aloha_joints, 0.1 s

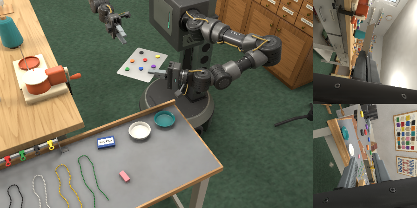R joints 97 13 -89 108 -8 -3 -172, 444 202 197, -2 99 -13, 0 13 99, 30. L joints 62 112 -76 122 16 30 2, 431 459 179, 75 -66 -1, 1 -1 100, 1. Torso joints 497. Camera 831 1289 946, -32 -62 -72, -89 46 0
[1.090, 1.957, -1.332, 2.128, 0.282, 0.517, 0.039, 0.01, 1.697, 0.227, -1.554, 1.883, -0.143, -0.047, -3.003, 0.28, 0.497]

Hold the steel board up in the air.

[1.088, 1.863, -1.234, 2.147, 0.204, 0.517, 0.046, 0.00, 1.735, 0.206, -1.706, 1.881, 0.084, -0.074, -3.017, 0.28, 0.496]
